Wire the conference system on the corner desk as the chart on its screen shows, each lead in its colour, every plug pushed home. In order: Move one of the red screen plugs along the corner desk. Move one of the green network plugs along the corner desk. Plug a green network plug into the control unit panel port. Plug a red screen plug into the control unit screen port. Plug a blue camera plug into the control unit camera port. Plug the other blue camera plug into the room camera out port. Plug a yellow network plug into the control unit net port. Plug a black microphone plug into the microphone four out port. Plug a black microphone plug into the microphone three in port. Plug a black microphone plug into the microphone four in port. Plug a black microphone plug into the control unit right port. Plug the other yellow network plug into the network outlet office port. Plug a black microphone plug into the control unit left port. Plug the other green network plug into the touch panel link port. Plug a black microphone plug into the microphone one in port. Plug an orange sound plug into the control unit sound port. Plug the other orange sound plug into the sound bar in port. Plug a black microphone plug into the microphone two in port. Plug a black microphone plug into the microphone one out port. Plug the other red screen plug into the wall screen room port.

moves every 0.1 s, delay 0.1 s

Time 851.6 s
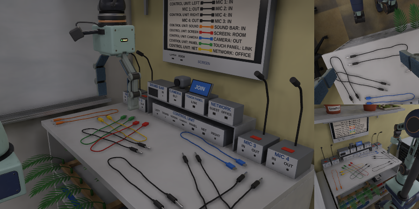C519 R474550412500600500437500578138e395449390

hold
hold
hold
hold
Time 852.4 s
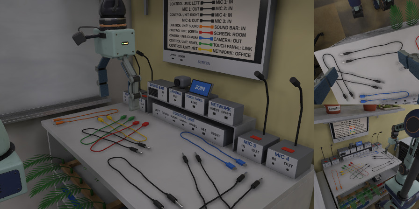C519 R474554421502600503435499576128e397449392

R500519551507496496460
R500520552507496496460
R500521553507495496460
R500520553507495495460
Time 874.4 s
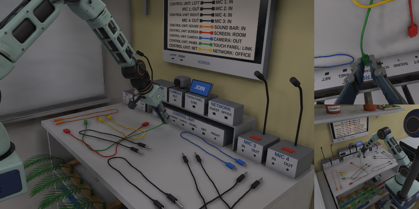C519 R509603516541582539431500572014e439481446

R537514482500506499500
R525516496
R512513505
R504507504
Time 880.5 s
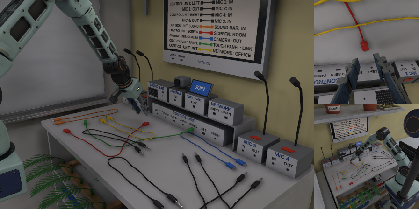C519 R481601536531581549414501552036e429479450

hold
R502509503500501501500
R504522507500502501500
R505530508
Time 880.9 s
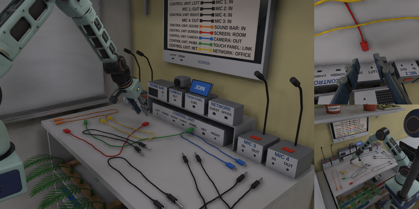C519 R482602536530582549415500552036e430480451

R503528506500501500500
R502521503
R500513501
R500506500
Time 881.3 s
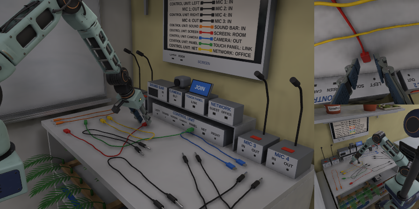C519 R483613539531582548416500554036e432488458

R500502500
hold
hold
R500502500499500500490
R500502500499500500490
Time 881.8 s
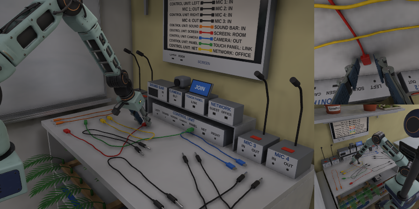C519 R483615539531582549416500554036e432489458

R500502499500500500490
R501502499500500500474
hold
hold
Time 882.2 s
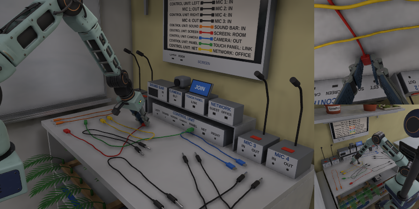C519 R483615539531582549416500554020e432489458

hold
hold
R501498499
R502487496500501500500
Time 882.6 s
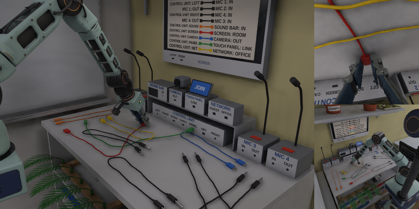C519 R483615539531582549416500554019e432489458

R508475493500504500500
R523473487499512501500
R539482483499519501500
R545495486500519500500
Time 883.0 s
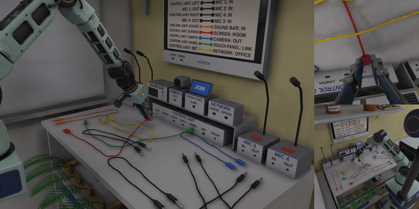C519 R490606534536582544423499564019e430484455

R543506493501516499500
R530513501501509499500
R516515506500503499500
R507509504
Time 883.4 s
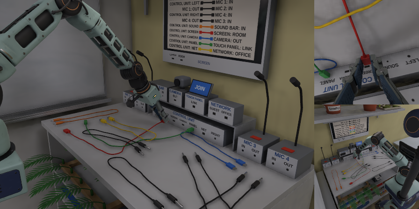C519 R506609532543582536437499577019e431490460

hold
hold
hold
hold
R503500500500500499500
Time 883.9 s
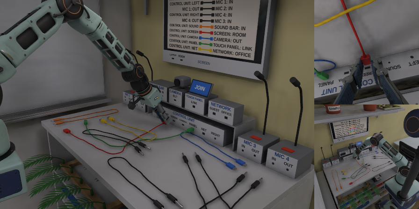C519 R507610533544582536437500577019e431493461

R505500499501500499500
R505500500
R505500501
R505500503
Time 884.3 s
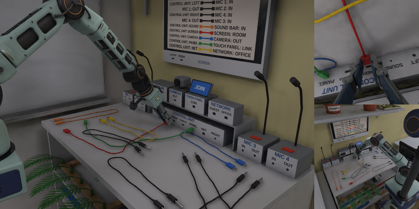C519 R509610533545581537437499578019e432493461

R504500503
R504500503
R505500503
R505500503
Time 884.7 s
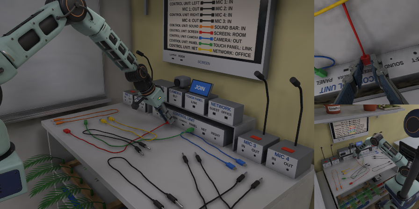C519 R511610535544582537437499577019e434495461

R505500504
R506500505
R507500506
R507500506
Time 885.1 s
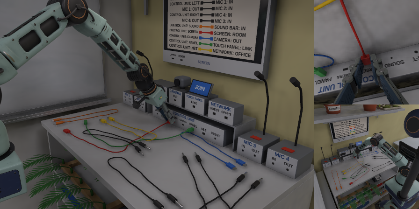C519 R512610535544582536437500578019e435496461

R508500507
R508500507
R510500508
R501501501501500499500
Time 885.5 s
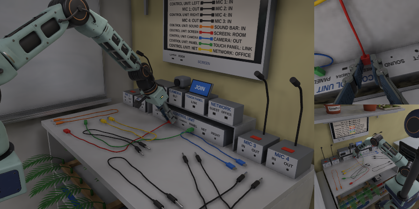C519 R513610536543583536437500578019e436497461

hold
hold
hold
hold
hold
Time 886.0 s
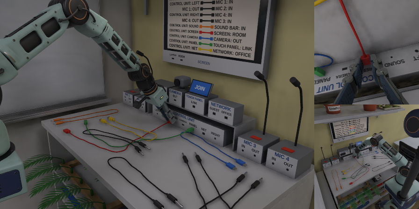C519 R513610536544582536437499578019e435497462

R500500500500500500500
hold
hold
hold
R500500500500500500517
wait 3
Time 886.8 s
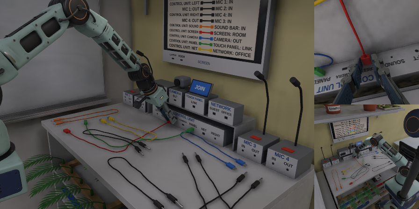C519 R513610536544582536437499578029e435497461

R499499499
R494488495501500499500
R490477488501502499500
R495473475500509503500
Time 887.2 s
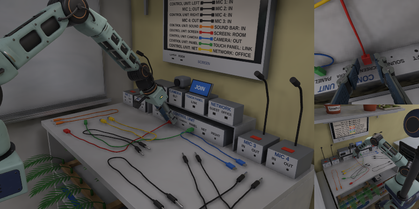C519 R512609535544582537437499578036e434494461

R506478465499516508500
R516487460498521509500
R521496461498523509500
R524500463498525508500
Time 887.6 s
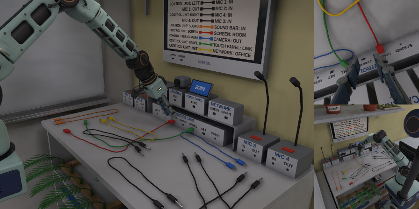C519 R513599521544586527455496589036e431485456

R525500462497525507500
R524500463497525505500
R525501462497525504500
R525501463497526502500
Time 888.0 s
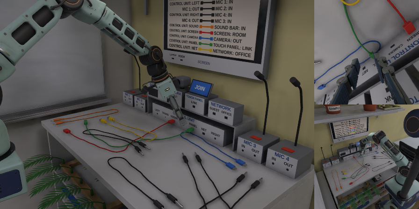C519 R524599505541591507491496600036e434489457

R524501463497525501500
R523501464497525500500
R525501463496525499500
R525501463496525497500
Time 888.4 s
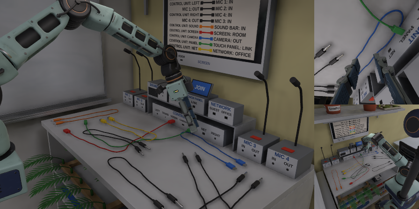C519 R535599489538592488530500595036e439497460

R524502464496524496500
R524501463496524495500
R525502463495524494500
R522502466495522493500
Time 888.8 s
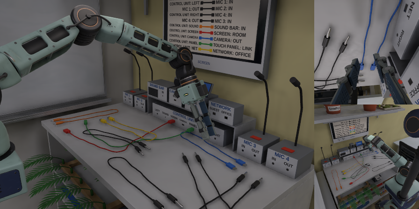C519 R546600472534589469564503577036e446508461

R520502469496520493500
R516501475497516494500
R512501483497510495500
R506501492498505497500
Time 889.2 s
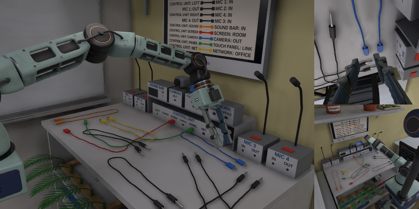C519 R555600459530584454584500554036e455521458

hold
hold
hold
R504513495
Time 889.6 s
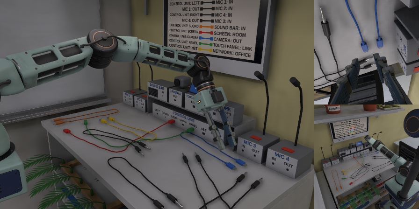C519 R557601457530582451587499550036e457523457

R508527490499501501500
R507532490
R504528494
R501518498
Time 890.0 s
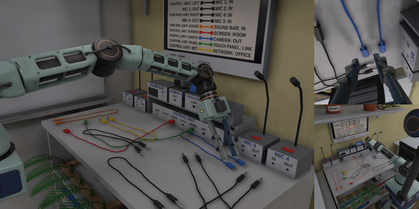C519 R559610454528582450587500549036e461530455

R501511499
hold
R500502500
hold
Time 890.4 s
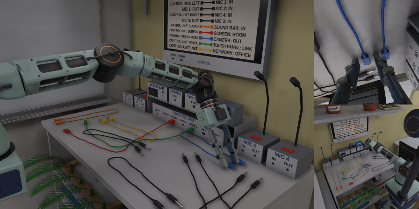C519 R559615453529582450587500549036e462534455

hold
R500502500500500500464
hold
hold
hold
